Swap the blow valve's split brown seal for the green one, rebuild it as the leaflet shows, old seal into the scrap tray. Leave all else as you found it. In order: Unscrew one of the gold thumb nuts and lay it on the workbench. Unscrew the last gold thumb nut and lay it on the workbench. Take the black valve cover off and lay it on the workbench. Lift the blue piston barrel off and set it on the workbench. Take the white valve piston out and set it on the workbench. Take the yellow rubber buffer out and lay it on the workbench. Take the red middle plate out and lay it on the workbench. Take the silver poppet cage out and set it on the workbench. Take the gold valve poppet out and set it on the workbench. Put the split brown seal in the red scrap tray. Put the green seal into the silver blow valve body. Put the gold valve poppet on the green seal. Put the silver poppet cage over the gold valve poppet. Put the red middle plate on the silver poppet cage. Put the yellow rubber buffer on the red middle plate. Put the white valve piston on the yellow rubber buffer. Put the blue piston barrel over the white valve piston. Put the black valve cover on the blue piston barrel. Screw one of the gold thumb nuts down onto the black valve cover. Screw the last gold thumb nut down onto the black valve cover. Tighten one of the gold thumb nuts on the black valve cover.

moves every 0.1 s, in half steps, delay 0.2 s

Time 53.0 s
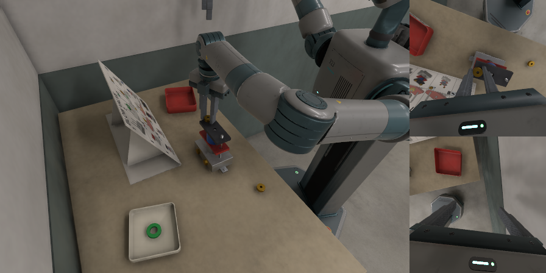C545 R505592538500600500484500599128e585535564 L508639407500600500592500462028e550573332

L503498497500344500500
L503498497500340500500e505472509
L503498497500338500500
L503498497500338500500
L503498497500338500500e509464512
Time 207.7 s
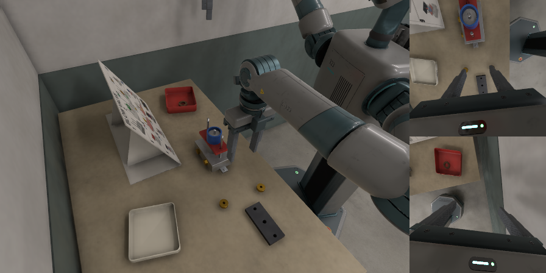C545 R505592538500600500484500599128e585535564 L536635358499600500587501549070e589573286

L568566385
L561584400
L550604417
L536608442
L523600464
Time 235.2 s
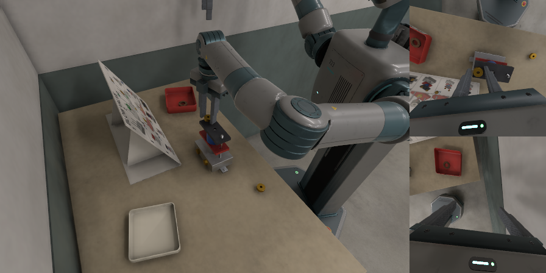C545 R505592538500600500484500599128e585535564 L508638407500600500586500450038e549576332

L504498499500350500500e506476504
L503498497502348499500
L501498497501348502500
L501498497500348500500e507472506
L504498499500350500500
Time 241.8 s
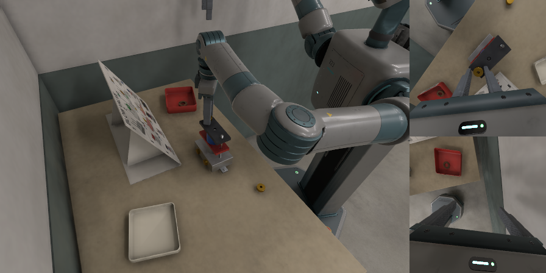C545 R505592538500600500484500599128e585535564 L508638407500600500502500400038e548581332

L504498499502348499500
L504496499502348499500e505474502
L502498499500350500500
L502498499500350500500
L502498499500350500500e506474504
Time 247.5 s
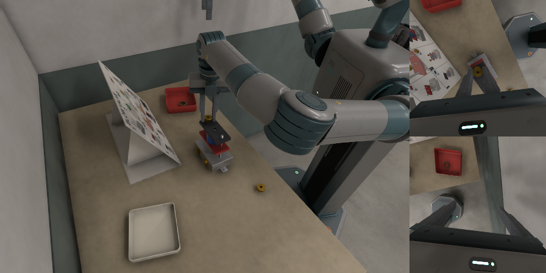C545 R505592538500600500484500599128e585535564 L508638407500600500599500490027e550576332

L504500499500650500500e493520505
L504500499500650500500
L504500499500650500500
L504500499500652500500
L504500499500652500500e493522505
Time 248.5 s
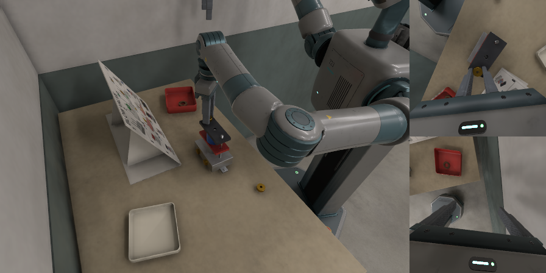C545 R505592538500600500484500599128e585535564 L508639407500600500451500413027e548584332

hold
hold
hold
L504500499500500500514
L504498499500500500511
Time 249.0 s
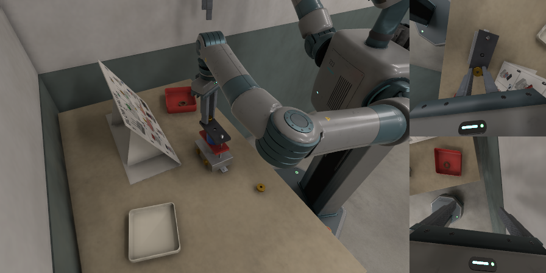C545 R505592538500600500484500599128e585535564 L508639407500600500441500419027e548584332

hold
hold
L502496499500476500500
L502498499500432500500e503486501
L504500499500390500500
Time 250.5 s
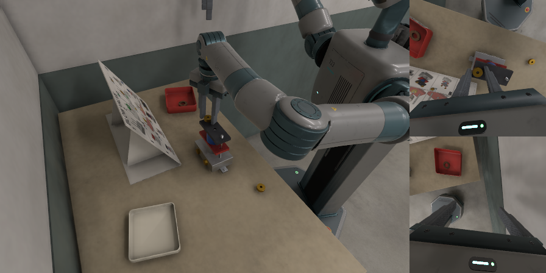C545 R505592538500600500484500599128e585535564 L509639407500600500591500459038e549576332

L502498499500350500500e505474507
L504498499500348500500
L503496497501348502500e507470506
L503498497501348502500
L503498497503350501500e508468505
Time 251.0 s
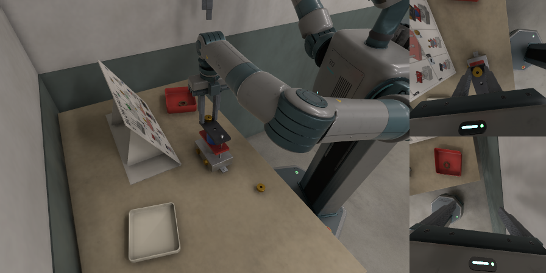C545 R505592538500600500484500599128e585535564 L509639407500600499583500556038e551571333

L502498499502350499500
L501498497502350499500
L502496499502348499500e509466512
L504498499500348500500
L504496499500348500500
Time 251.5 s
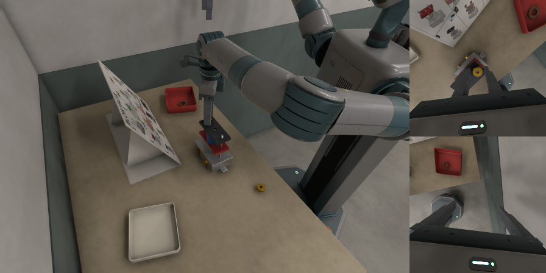C545 R505592538500600500484500599128e585535564 L509639407500600500496500600038e552565334

L504498499500348500500e510464515
L501498497501374502500
L501498497501416502500
hold
hold
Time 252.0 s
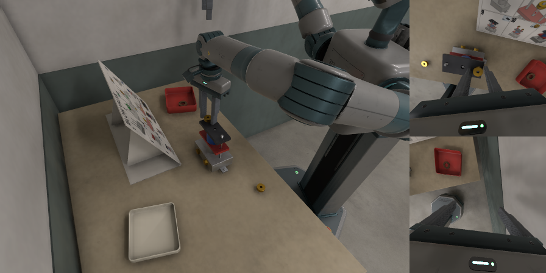C545 R505592538500600500484500599128e585535564 L509639407500600500415500553038e555558336

hold
hold
hold
L504498499500500500484
hold
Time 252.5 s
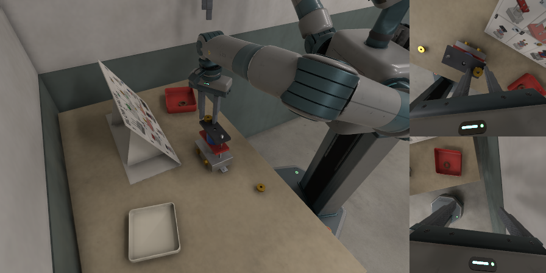C545 R505592538500600500484500599128e585535564 L509639407500600500410500543038e555557336

hold
hold
L504498499500526500500
L504498499500568500492
L504498499500610500500e488532492
L504498499500634500500
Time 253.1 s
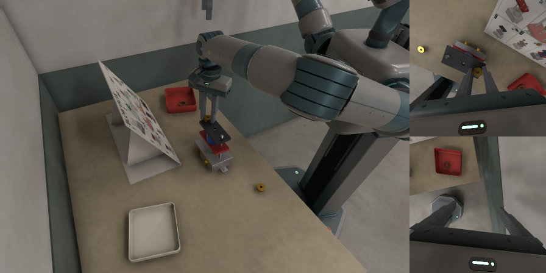C545 R504592538500600500484500599128e585535564 L508639407500600500412500548028e554558336

L504498499500646500500
L504498499500650500500e485540495
L504500499500650500500
L504500499500650500500
L504500499498650501500e489534498
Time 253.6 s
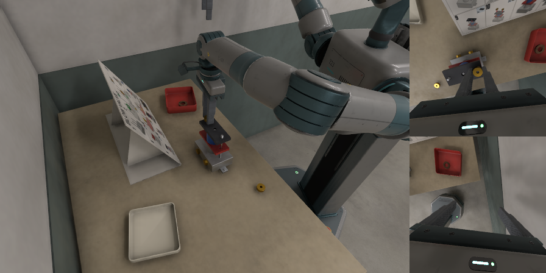C545 R504592538500600500484500599128e585535564 L508639407500600500474500597028e553564334

L504500499498652501500
L504500499498652501500
L504500499498652501500e490530502
L504500499498652501500
L504500499498652501500
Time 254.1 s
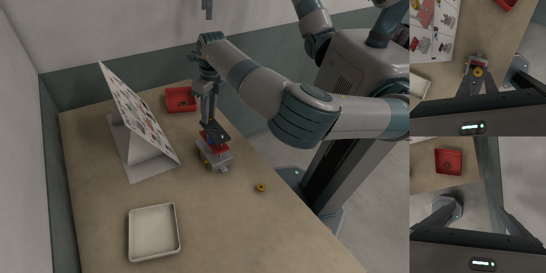C545 R505592538500600500484500599128e585535564 L508639407500600500575500566028e551572332

L504500499498652501500e491528503
L504500499500650500500
L504500499500650500500
L504500499500652500500e492526503
L504500499500652500500
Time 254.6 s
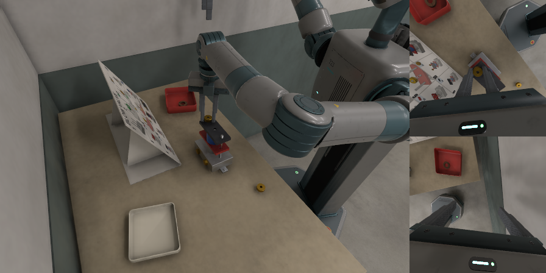C545 R505592538500600500484500599128e585535564 L508639407500600500595500470028e549577332

L504500499500652500500
L504500499500652500500e493522505
L504500499500652500500
L504500499498652501500
L504500499498650501500e492522507
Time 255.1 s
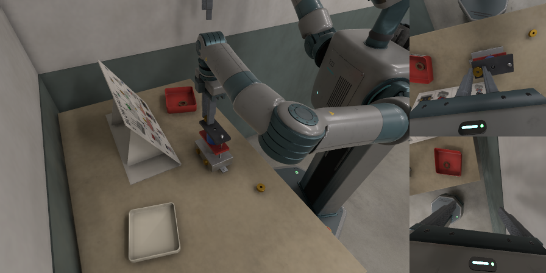C545 R505592538500600500484500599128e585535564 L508639407500600500524500403028e548581332

L504500499500626500500
L504500499500584500500
hold
hold
hold
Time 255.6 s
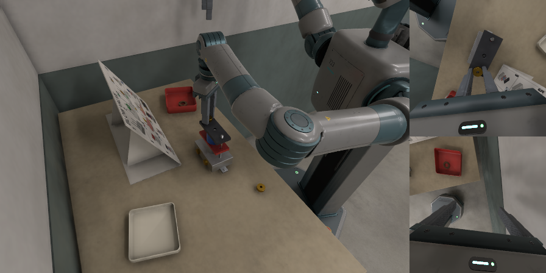C545 R505592538500600500484500599128e585534564 L508639407500600500444500417028e548584332

hold
hold
L504500499500500500515
L504498499
hold
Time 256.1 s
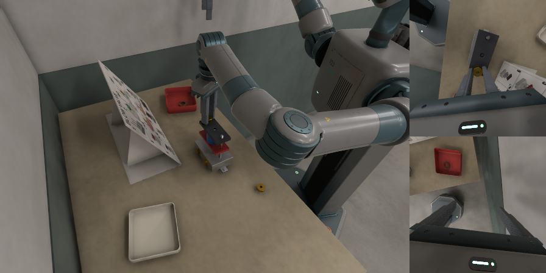C545 R505592538500600500484500599128e585534564 L508639407500600500441500419033e548585332

hold
L503482497500498500500
L505458496500494500500
L519442482500472500500e513462489
L542442459500434500500e528456460
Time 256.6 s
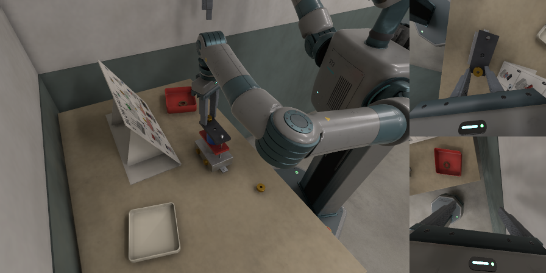C545 R504592538500600500484500599128e585534564 L509637407500600500441500419043e548583332

L564458436500398500500e543460431
L577474420500374500500e552468415
L583490414500364500500e558478408
L585498413502360499500e564480408
L587506412502360499500e568484408
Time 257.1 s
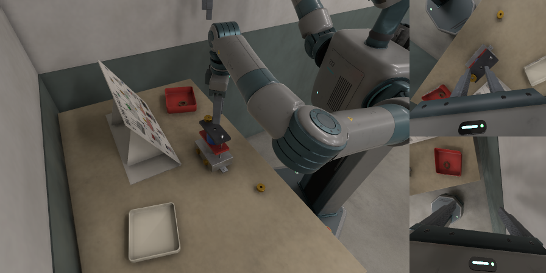C545 R505592537500600500484500599128e585535564 L519629396499600500500500400043e556576320

L588510414501360497500e573486409
L588516414501360497500e576488412
L587524412501358497500e581492414
L587534412499358498500e584500416
L587546412501360497500e588510416
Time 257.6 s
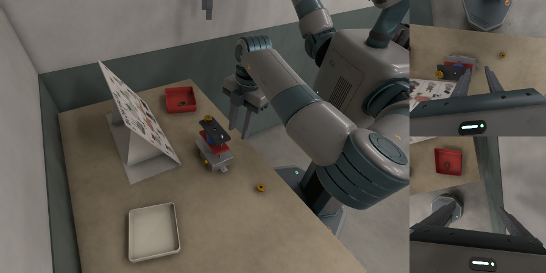C545 R505592538500600500484500599128e585535564 L536632379499600500581501441043e571573301

L582562416499366498500e582522423
L576582423501376497500e578536428
L566600435499394498500
L552614451499418498500
L537610467500444500500
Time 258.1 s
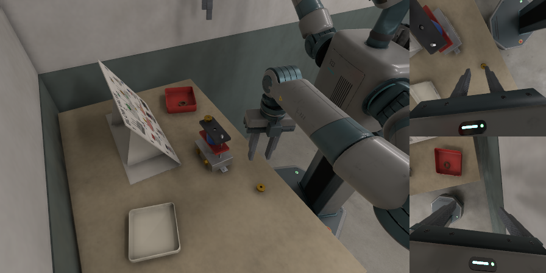C545 R505592537500600500484500599128e585535564 L549643365499600500598501519043e584575289

L523598481500468500500
L512572491
L505542496
hold
hold
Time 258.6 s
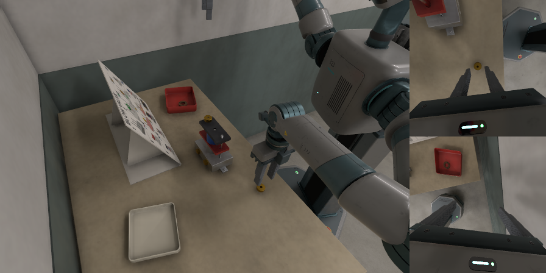C545 R505592537500600500484500599128e585535564 L555662359500600500587500549043e590587282

hold
hold
L502500499
hold
hold
L500500500
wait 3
L502524499
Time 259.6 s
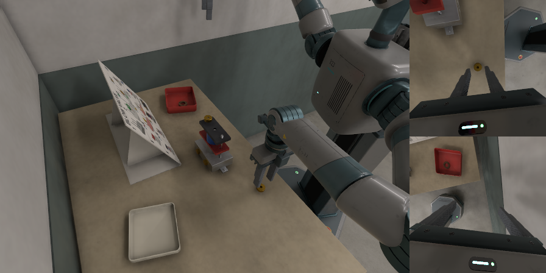C545 R505592537500600500484500599128e585535564 L555664359500600500587500549043e590588282

L502548499
L504564499e492530501
L502560499
L502542499
hold
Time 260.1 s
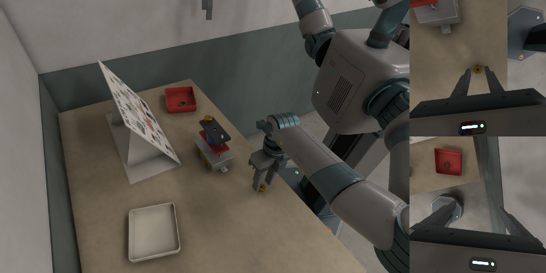C545 R505592537500600500484500599128e585535564 L555672359500600500587500549043e589591282

hold
hold
hold
L502500499500500500479
hold
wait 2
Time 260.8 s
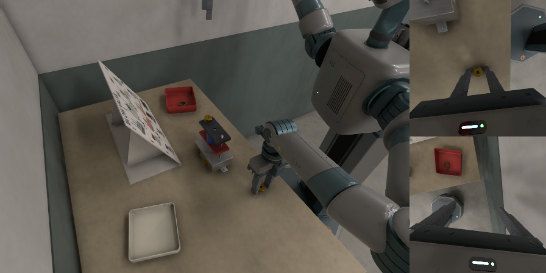C545 R505592537500600500484500599128e585535564 L555675359500600500587500549043e588593282

hold
hold
L503492501500500500492
L503468501
L502434499
L500396500500496500500
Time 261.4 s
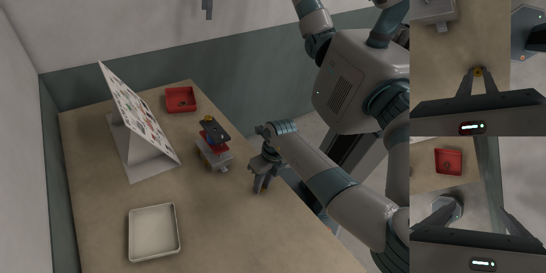C545 R505592537500600500484500599128e585535564 L555674359500600500587500549028e588592282

L497370503500490500500
L488356513500468500500e501416515
L476356522500442500500
L458370535500408500500
L445390546502380499500e460418553
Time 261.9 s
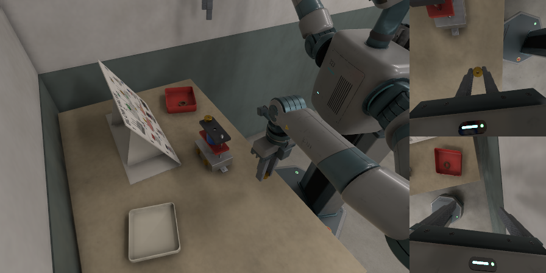C545 R505592537500600500484500599128e585535564 L553651360499600500580501560028e590579284

L436416552502360499500e453424562
L433440555502350499500e450434566
L431460555500348500500e448440568
L431474555500346500500e449448570
L428484554501346502500e452452571
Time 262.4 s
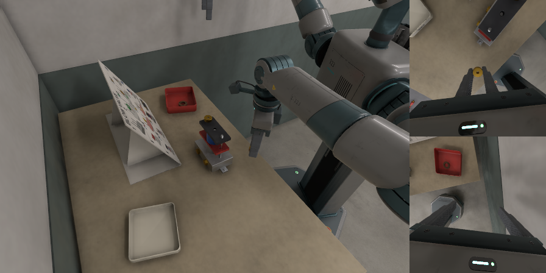C545 R505592538500600500484500599128e585535564 L541634370501600500503500600028e581565295

L431492555501346502500e454456572
L430496554501348502500e455460574
L432500553501352502500e457464574
L442506545501372502500e462472565
L453510534499396503500
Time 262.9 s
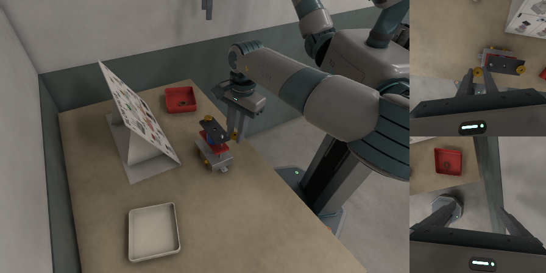C545 R505592538500600500484500599128e585535564 L528633380501600500422501562028e573557307

L472510521501432502500
hold
L497502503
L500500500501496502500
hold
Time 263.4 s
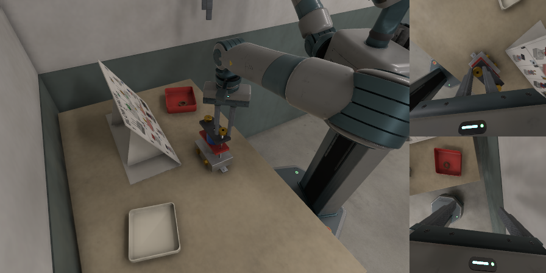C545 R505592538500600500484500599128e585535564 L520635386500600500400500510028e568553316

hold
L502506499
L504512499
L504518499
L504520499
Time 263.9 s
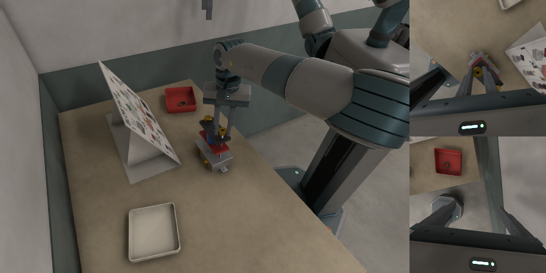C545 R505592538500600500484500599128e585535564 L520635386500600500400500509028e568553316

hold
hold
hold
hold
L502500499500548500500
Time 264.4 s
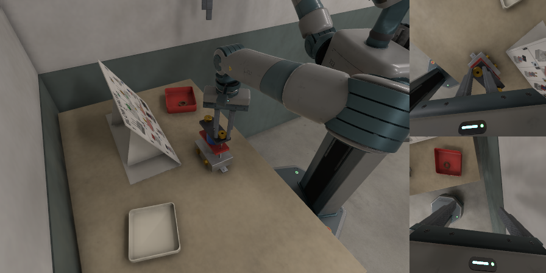C545 R504592537500600500484500599128e585535564 L520638386500600500400500509028e567555316

L502500499500598500500e489530493
L502500499500638500500
L502500499500656500500
L502500499500662500500e486542490
L502500499500664500500
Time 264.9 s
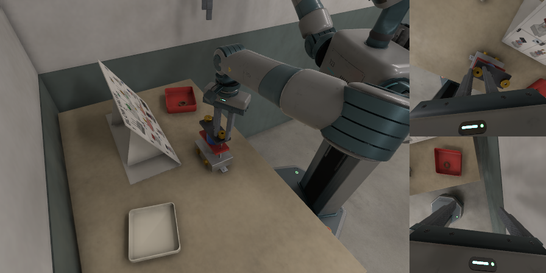C545 R505592538500600500484500599128e585535564 L520638386500600500416500555028e566558315

L503500501500664500500
L503500501500664500500e485540495
L503500501498666501500
L503500501498666501500
L503500501498664501500e489534498
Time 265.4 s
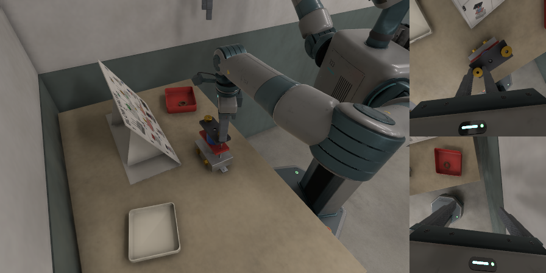C545 R505592537500600500484500599128e585535564 L520638386500600500521500598028e564567312

L503500501500660500500
L503500501500658500500
L503500501500658500500e489532500
L503500501500658500500
L503500501500658500500
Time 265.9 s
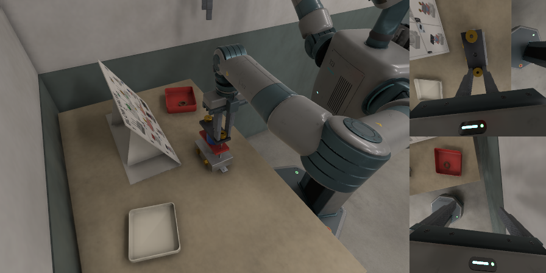C545 R505592537500600500484500599128e585535564 L520638386500600500596500528028e562573312

L503500501500656500500e491530499
L503500501500656500500
L503500501500658500500
L503500501500658500500e492528501
L503500501500658500500
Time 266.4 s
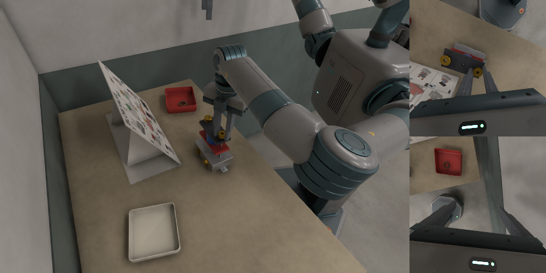C545 R505592538500600500484500599128e585535564 L520638386500600500572500431028e560579311

L503500501500658500500e492524503
L503500501500658500500
L503500501500656500500
L503500501500640500500e493520505
L503500501500596500500
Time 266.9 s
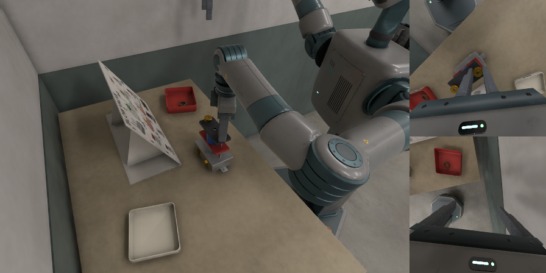C545 R505592538500600500484500599128e585535564 L520638386500600500486500401028e560582311

L503500501500554500500
hold
hold
hold
hold
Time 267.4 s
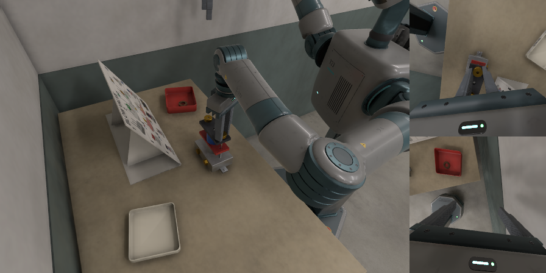C545 R505592537500600500484500599128e585535564 L520638386500600500438500421028e559585311

L502498499500500500500
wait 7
L502498499500500500514
L502498499500500500510
L502500499
hold
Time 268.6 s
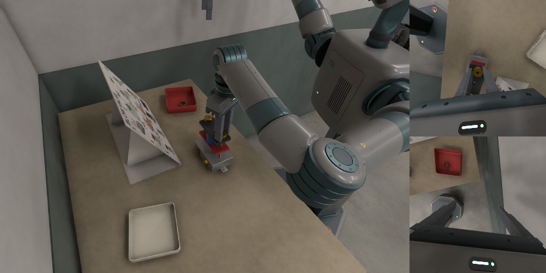C545 R505592538500600500484500599128e585535564 L520638386500600500438500422038e559585311

L504500499500494500500
L504500499500458500500e505470502
L504500499500414500500e509458501
L502498499500376500500
L502498499500356500500e507466502
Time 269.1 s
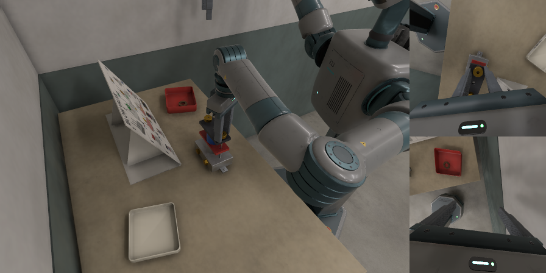C545 R504592538500600500484500599128e585535564 L520639386500600500452500412038e560582311

L501496497500346500500
L501498497500342500500
L501496497501340502500e507474502
L504498499500338500500
L504496499500342500500
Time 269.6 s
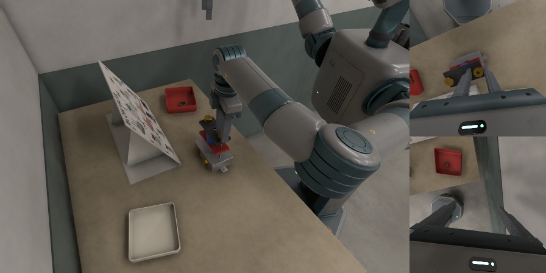C545 R505592538500600500484500599128e585535564 L520639386500600500549500413038e561576312

L504498499500348500500
L501498497500352500500
L501498497500348500500
L504498499500344500500e506474504
L504498499500340500500
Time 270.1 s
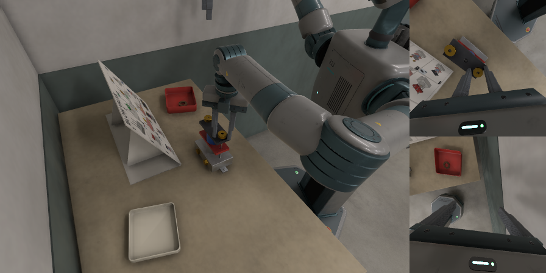C545 R505592538500600500484500599128e585535564 L520638386500600500600500498038e562571312

L504496499501338502500
L503498497500338500500e509466507
L503498497500338500500
L503498497502338499500
L502496499501336502500e510462511
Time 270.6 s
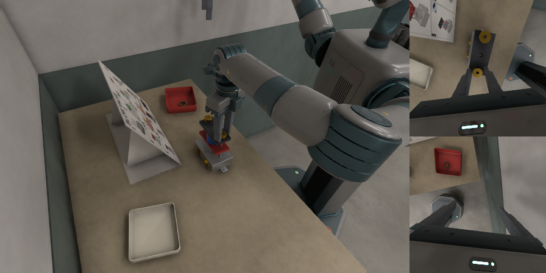C545 R505592538500600500484500599128e585535564 L520638386500600500548500588038e564565313

L502498499500336500500
L502496499500338500500e511456517
L502498499502338499500
L503496497501338502500
L503496497501338502500e513456519
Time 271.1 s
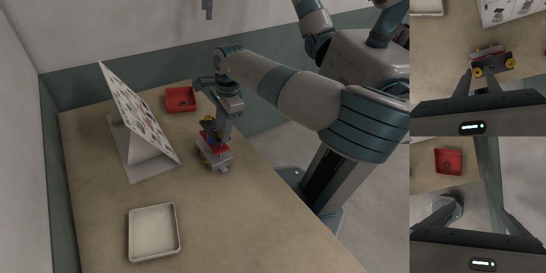C545 R505592538500600500484500599128e585535564 L520638386500600500444501583038e566557316

L503498497501360502500
L502498499500404500500
L502498499
hold
hold
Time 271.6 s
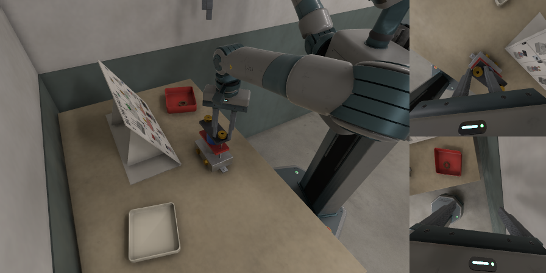C545 R505592538500600500484500599128e585535564 L520638386500600499401500514038e568550319

hold
hold
L504498499501500502484
hold
hold
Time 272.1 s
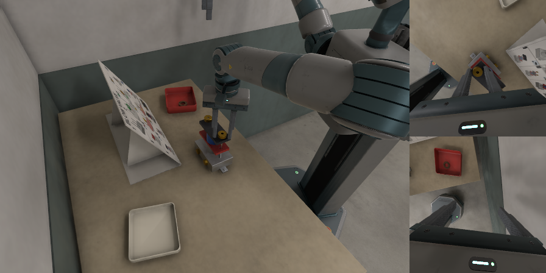C545 R505592538500600500484500599128e585535564 L520638386500600500401500512028e568550319

hold
L502498499500522500492
L502498499500568500500e493520492
L502498499500614500500
L502500499500644500500e486542484
L502500499500656500500
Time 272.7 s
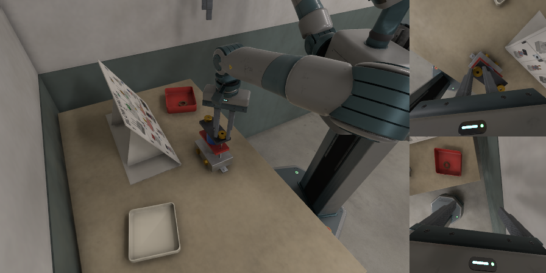C545 R505592538500600500484500599128e585535564 L520638386500600500407500538028e568552317

L502500499500660500500e486546484
L502500499500662500500
L502500499500662500500e487542488
L502500499500662500500
L502500499500662500500
